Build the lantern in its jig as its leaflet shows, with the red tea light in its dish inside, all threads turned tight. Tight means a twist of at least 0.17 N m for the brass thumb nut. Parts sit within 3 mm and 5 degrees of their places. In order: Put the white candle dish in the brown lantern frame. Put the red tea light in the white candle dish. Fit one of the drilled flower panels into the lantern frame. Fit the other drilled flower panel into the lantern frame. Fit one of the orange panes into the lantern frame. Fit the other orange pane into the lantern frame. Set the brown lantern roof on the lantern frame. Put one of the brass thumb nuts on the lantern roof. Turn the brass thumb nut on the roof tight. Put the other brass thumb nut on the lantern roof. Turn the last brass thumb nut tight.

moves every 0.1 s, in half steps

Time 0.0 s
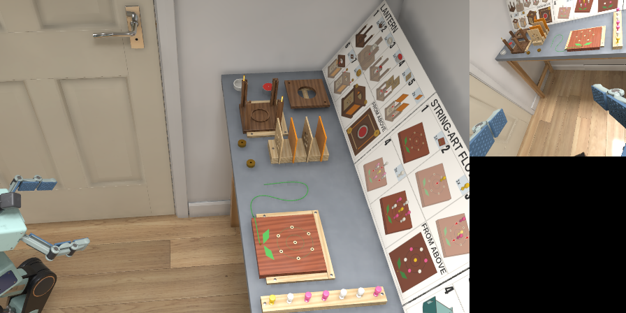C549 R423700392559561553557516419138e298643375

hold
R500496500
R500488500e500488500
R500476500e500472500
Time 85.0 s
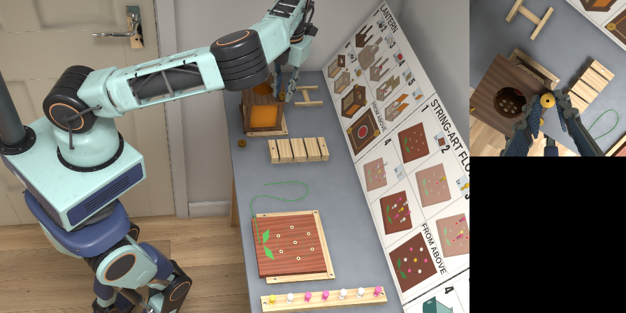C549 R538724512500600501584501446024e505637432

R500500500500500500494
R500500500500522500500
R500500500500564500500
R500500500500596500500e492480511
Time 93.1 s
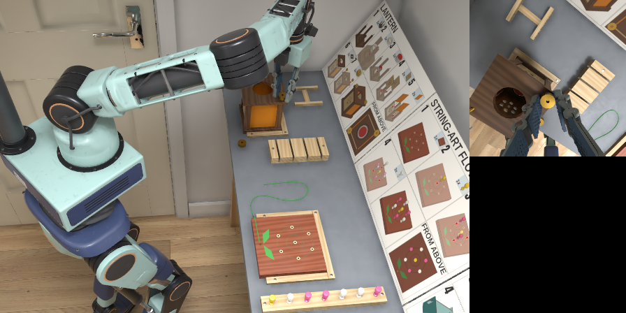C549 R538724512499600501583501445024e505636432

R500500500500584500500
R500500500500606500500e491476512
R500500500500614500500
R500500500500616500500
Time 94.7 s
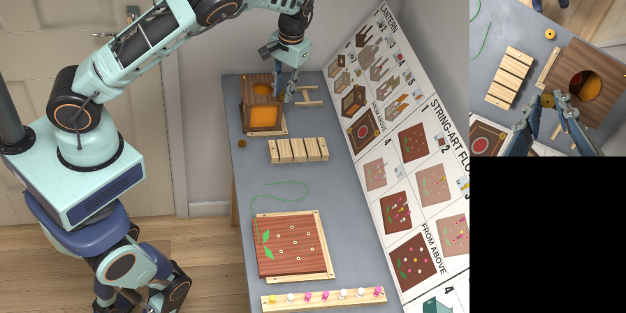C549 R538725512499600501432498573024e491613451

R500500500500614500500
R500500500499616498500e480484527
R500500500499618498500
R500500500500616500500
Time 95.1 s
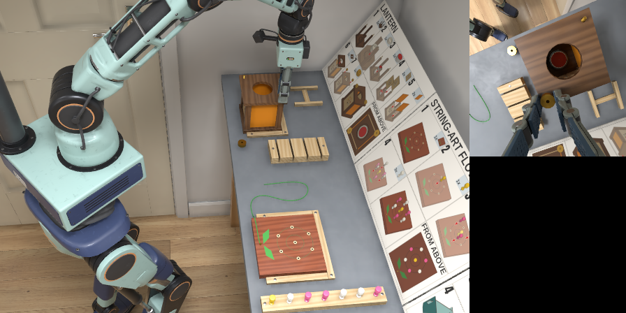C549 R538725512499600501513499599024e486610457

R500500500500616500500
R500500500498616501500e481492528
R500500500498618501500
R500500500498618501500
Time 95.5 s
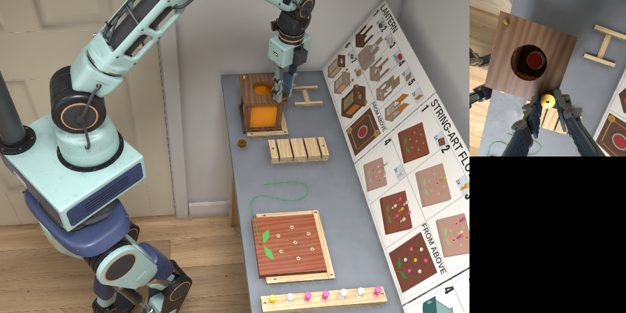C549 R538725512498600501578500563024e482608463

R500500500499616498500
R500500500497616499500e482496526
R500500500498618501500
R500500500500612500500
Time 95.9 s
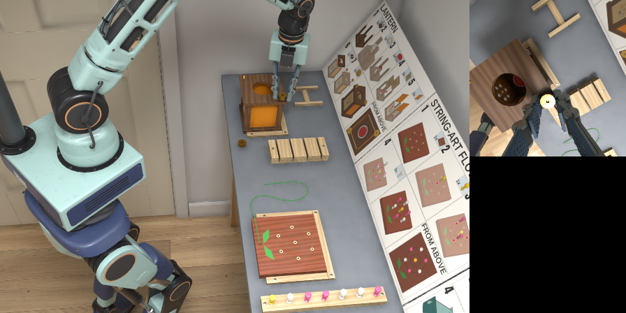C549 R538725512498600501595502469024e479607470

R499500498500598500500
R500500500500560500500
hold
hold
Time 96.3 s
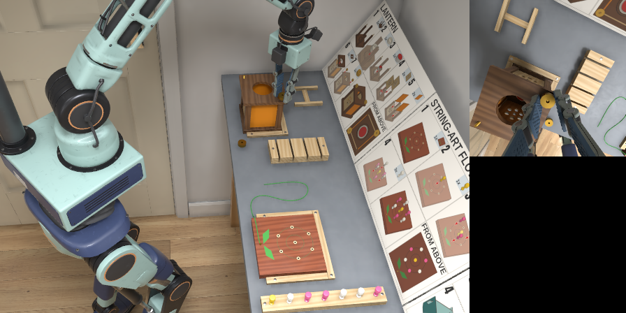C549 R538725512499600501570502429024e476607473

hold
R500500500500500500510
hold
hold
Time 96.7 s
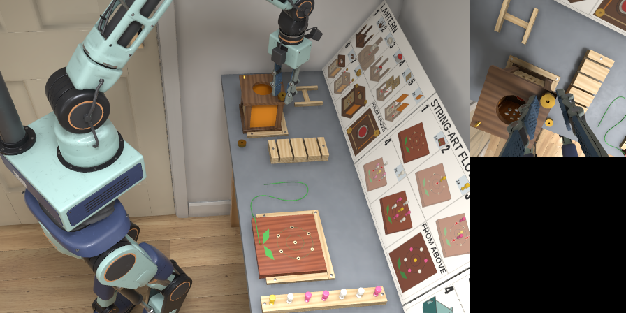C549 R538725512499600501570502429034e476607473

hold
R500500500499476498500
R500500500499436498500
R500500500500404500500
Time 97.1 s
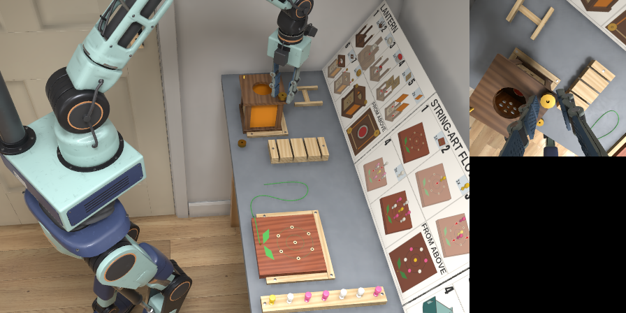C549 R538725512499600501589501454034e477607472

R500500500498388501500
R500500500500384500500
R500500500500382500500
R499500498500382500500e523506467
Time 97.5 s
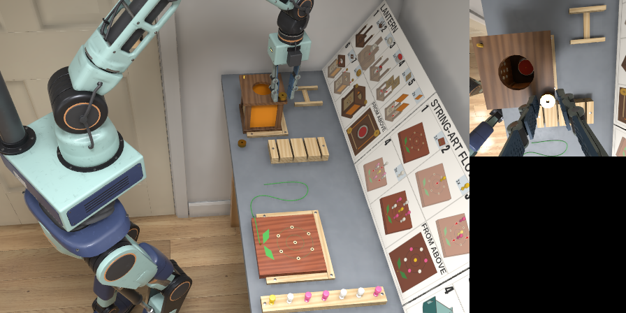C549 R538725512499600501596500528034e480607467

R500500500501382502500
R500500500501384502500
R500500500500382500500
R500500500500384500500
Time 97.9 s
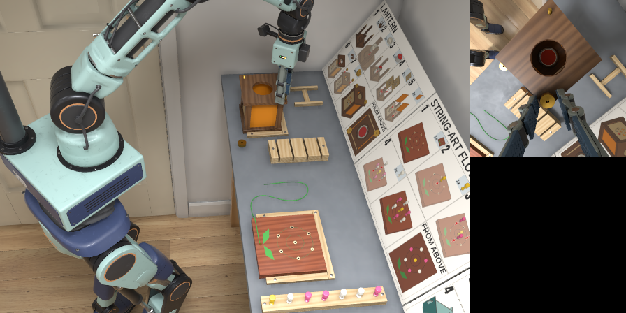C549 R538725512499600501529500596034e484609460

R500500500500384500500e523514467
R502500499500384500500
R502500499500386500500
R498502501500384500500
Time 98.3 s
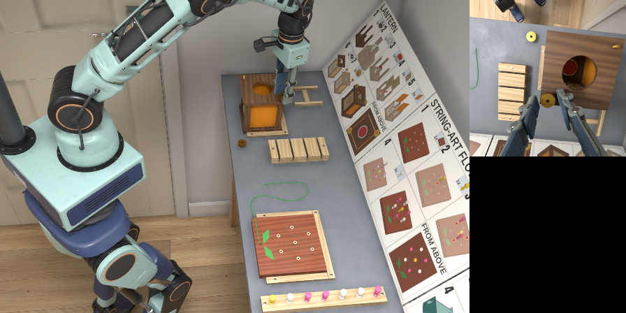C549 R538725512499600501455499589034e488612454

R500502500500382500500e524520469
R500500500500386500500
R502500499500384500500
R500500500500384500500e521526472
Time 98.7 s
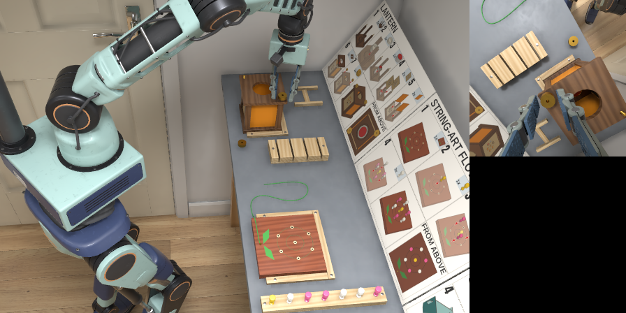C549 R538725512499600501402499521034e493616447

R500500500500382500500
R500500500500382500500
R498502501500384500500e522528474
R500502500500384500500
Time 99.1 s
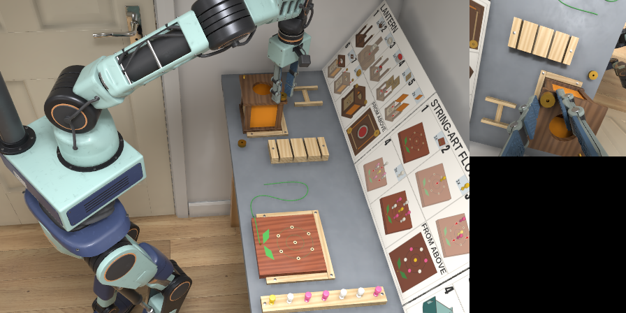C549 R538724512499600501429500430034e497621441

R502500499500382500500
R500500500500384500500e518532479
R499500498500384500500
R500502500500382500500
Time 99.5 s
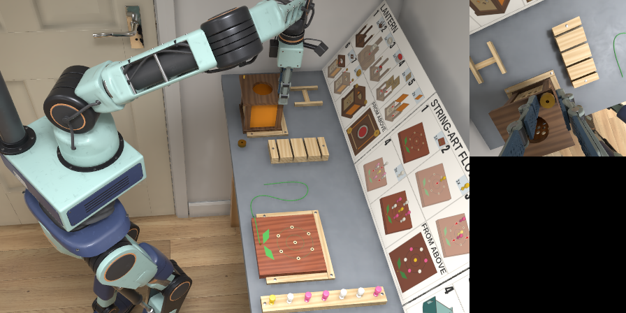C549 R538724512499600501508501400034e501628436

R500500500500382500500e516532484
R498500501500386500500
R500500500500392500500e513530486
R500500500500418500500
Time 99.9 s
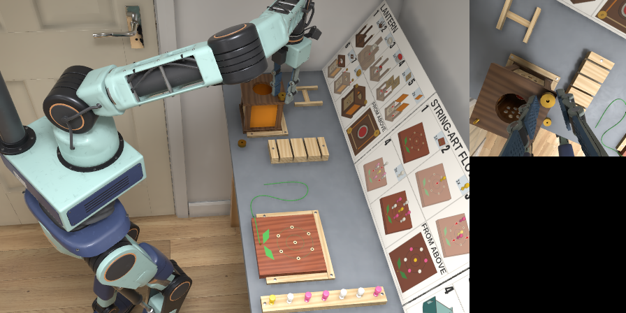C549 R538724512499600501579501438034e504634433

R500502500500460500500
hold
R500500500
hold
R500500500500500500466
hold
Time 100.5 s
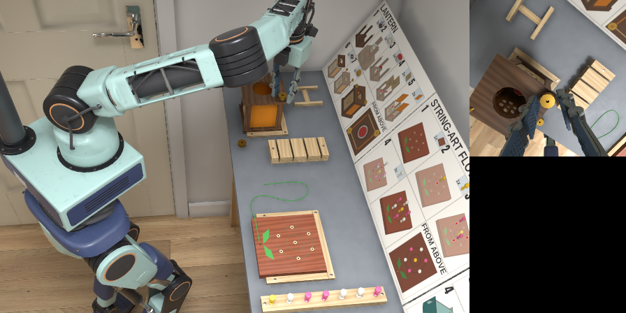C549 R538724512499600501584501446033e505636433

hold
hold
hold
hold
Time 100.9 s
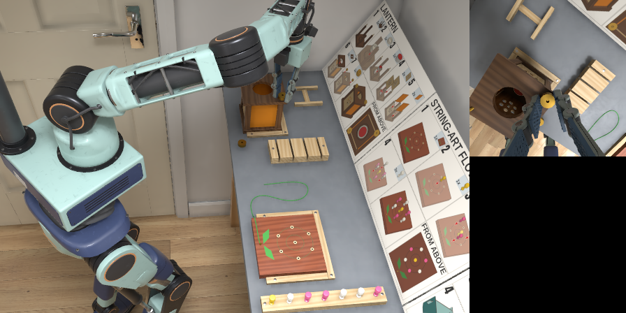C549 R538724512499600501584501446023e505636433

R500500500500522500500
R500500500500562500500
R500500500500594500500e491478509
R500500500500610500500
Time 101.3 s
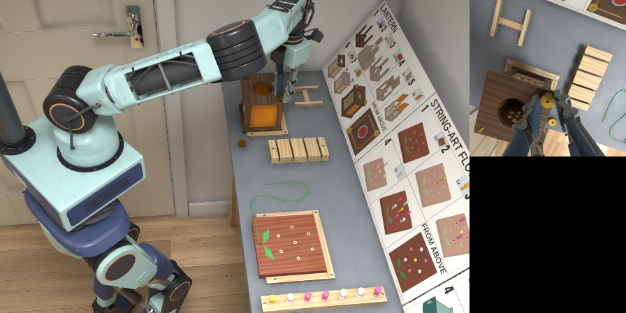C549 R538724512499600501556501417023e503633434

R500500500500614500500
R500500500500616500500e485472518
R500500500500618500500
R500500500498616501500
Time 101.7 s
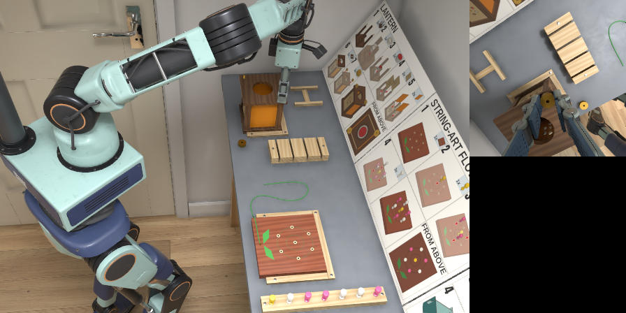C549 R538724512499600501483501401023e500626438

R500500500498616501500e485472522
R500500500498616501500
R500500500498616501500
R500500500497616499500e480476527
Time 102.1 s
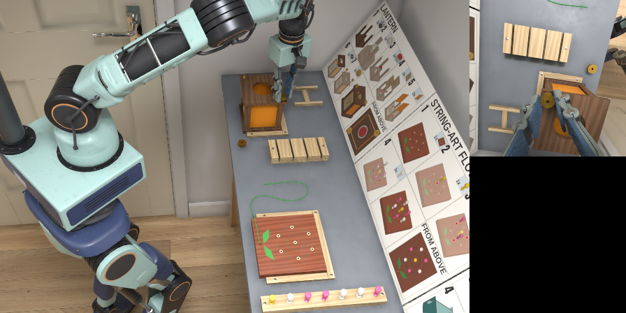C549 R538725512499600501408499461023e496620443

R500500500497616499500
R500500500500618500500
R500500500500616500500
R500500500500616500500e482482526
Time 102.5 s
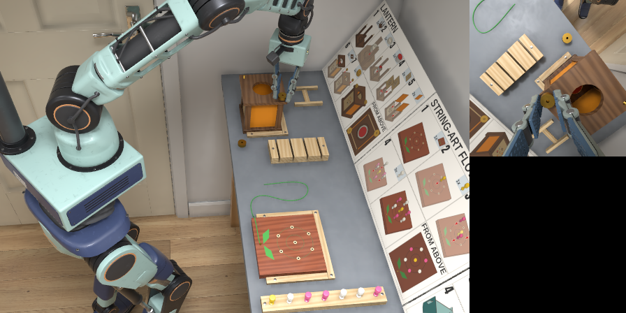C549 R538725512499600501406499535023e492615449

R500500500500618500500
R500500500500618500500
R500500500500616500500
R500500500498616501500e481488528
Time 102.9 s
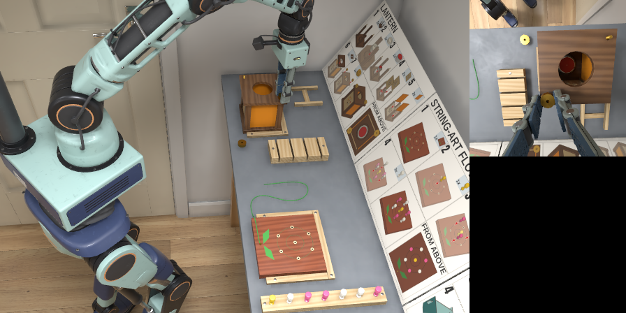C549 R538725512499600501478499598023e487611456

R500500500498616501500
R500500500500618500500
R500500500499616498500e481490528
R500500500497616499500
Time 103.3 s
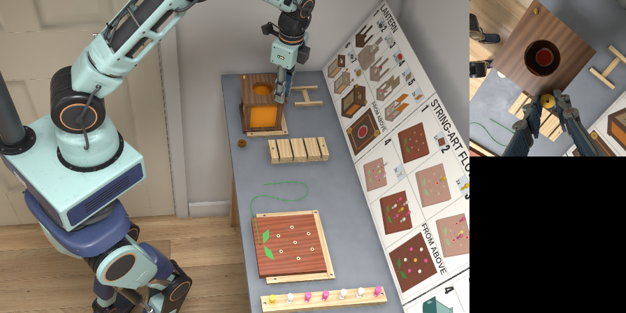C549 R538725512499600501561500579023e483609462

R500500500498618501500
R500500500500616500500
R500500500500614500500
R500500500498604501500e486498524
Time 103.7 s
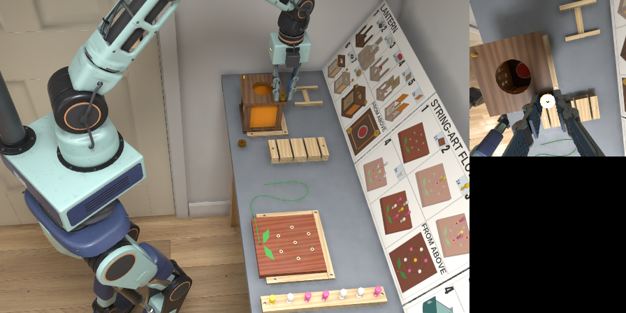C549 R538725512499600501599501514023e479607468

R500500500498592501500
R500500500498574501500
R500500500500556500500
R500500500500544500500
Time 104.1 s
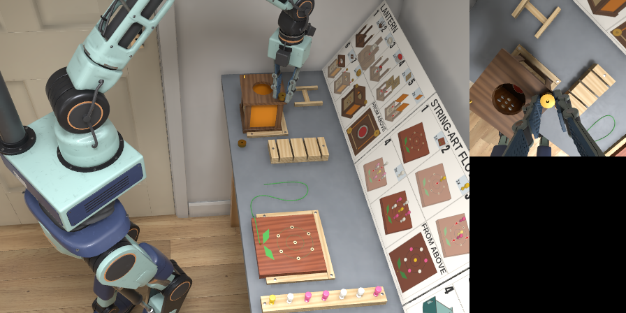C549 R538725512499600501586502450023e477607472

R500500500500532500500
R500500500500526500500
R500500500500520500500
hold
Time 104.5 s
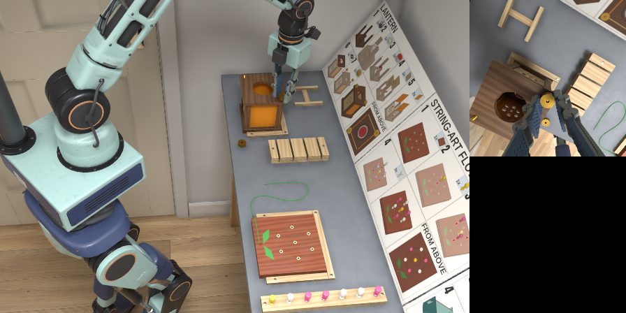C549 R538725512499600501576502435023e476607474

hold
R500500500500502500519
hold
hold
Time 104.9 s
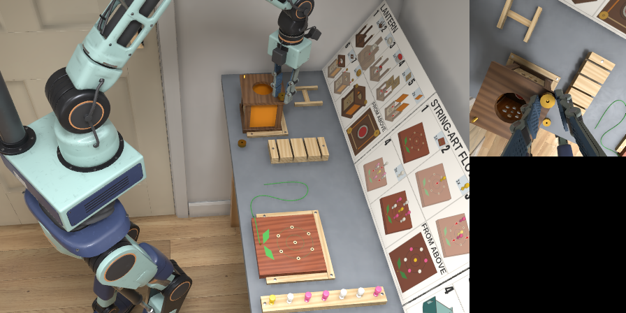C549 R538725512499600501574502433028e476607474

hold
R500498500
R500486500500498500500
R493474495500492500500
